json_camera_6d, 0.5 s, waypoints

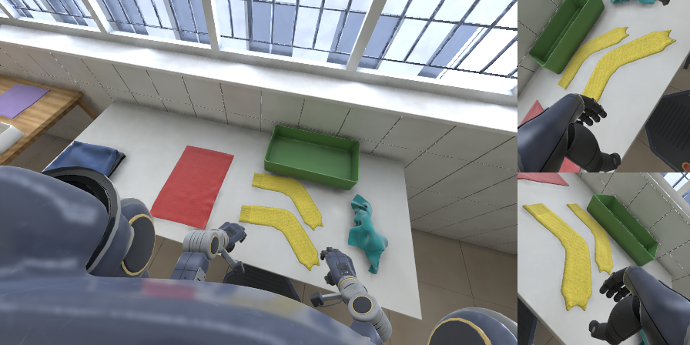R 229 325 653, 0 52 86, 3 -86 52, 47, tips 15 16 124, 21 77 125, 4 78 126, -13 78 122, -28 80 109. L -92 263 677, -16 67 72, -61 51 -61, 63, tips 15 -8 125, 21 -86 125, 4 -86 125, -13 -86 122, -28 -88 109. Base. Head 17 59. Camera 1619, 0 -52 -86
{"right": {"position": [0.229, 0.325, 0.653], "rotation": [-1.000, -0.028, 0.014, 0.031, -0.855, 0.517], "gripper": 0.047, "thumb": [0.015, 0.016, 0.124], "index": [0.021, 0.077, 0.125], "middle": [0.004, 0.078, 0.126], "ring": [-0.013, 0.078, 0.122], "little": [-0.028, 0.080, 0.109]}, "left": {"position": [-0.092, 0.263, 0.677], "rotation": [0.778, 0.540, -0.322, -0.606, 0.511, -0.609], "gripper": 0.063, "thumb": [0.015, -0.008, 0.125], "index": [0.021, -0.086, 0.125], "middle": [0.004, -0.086, 0.125], "ring": [-0.013, -0.086, 0.122], "little": [-0.028, -0.088, 0.109]}, "base": [0.000, 0.000, 0.000], "head": [0.295, 1.028]}

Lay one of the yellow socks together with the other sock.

{"right": {"position": [0.227, 0.324, 0.653], "rotation": [-1.000, -0.026, 0.016, 0.031, -0.855, 0.518], "gripper": 0.047, "thumb": [0.015, 0.016, 0.124], "index": [0.021, 0.078, 0.125], "middle": [0.004, 0.078, 0.126], "ring": [-0.013, 0.078, 0.122], "little": [-0.028, 0.080, 0.109]}, "left": {"position": [-0.094, 0.262, 0.678], "rotation": [0.778, 0.538, -0.324, -0.607, 0.511, -0.609], "gripper": 0.063, "thumb": [0.015, -0.008, 0.125], "index": [0.021, -0.086, 0.125], "middle": [0.004, -0.086, 0.125], "ring": [-0.013, -0.086, 0.122], "little": [-0.028, -0.088, 0.109]}, "base": [0.000, -0.010, 0.000], "head": [0.295, 1.028]}
